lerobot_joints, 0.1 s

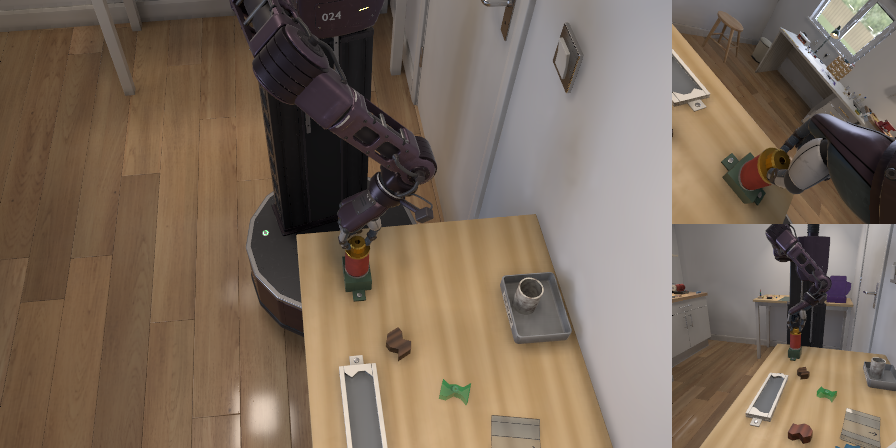R joints 101 6 -138 90 96 -80 169, 473 -104 123, 0 0 -100, -4 -100 0, 12, tips 14 22 104, 13 57 105, 6 37 53, -8 34 49, -17 33 44. Torso joints 733. Base. Camera 1114 -356 1146, -55 18 -81, 33 94 -1
{"j1.pos": 101.0, "j2.pos": 6.2, "j3.pos": -138.0, "j4.pos": 89.6, "j5.pos": 96.3, "j6.pos": -80.5, "j7.pos": 168.9, "grip.pos": 15, "thumb_x.pos": 13.5, "thumb_y.pos": 22.4, "thumb_z.pos": 104.0, "index_x.pos": 12.5, "index_y.pos": 57.3, "index_z.pos": 104.9, "middle_x.pos": 5.6, "middle_y.pos": 37.0, "middle_z.pos": 53.4, "ring_x.pos": -7.9, "ring_y.pos": 33.7, "ring_z.pos": 48.9, "little_x.pos": -17.5, "little_y.pos": 32.8, "little_z.pos": 44.1, "t1.pos": 733.3, "forward.pos": 0.0, "left.pos": 0.0, "turn_left.pos": 0.0}

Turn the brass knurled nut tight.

{"j1.pos": 101.9, "j2.pos": 6.3, "j3.pos": -138.9, "j4.pos": 92.7, "j5.pos": 92.8, "j6.pos": -78.7, "j7.pos": 166.9, "grip.pos": 17, "thumb_x.pos": 13.0, "thumb_y.pos": 19.9, "thumb_z.pos": 104.0, "index_x.pos": 13.1, "index_y.pos": 60.0, "index_z.pos": 104.9, "middle_x.pos": 5.6, "middle_y.pos": 36.5, "middle_z.pos": 54.5, "ring_x.pos": -8.9, "ring_y.pos": 33.7, "ring_z.pos": 49.9, "little_x.pos": -17.1, "little_y.pos": 32.9, "little_z.pos": 44.1, "t1.pos": 733.6, "forward.pos": 0.1, "left.pos": 0.0, "turn_left.pos": 0.0}
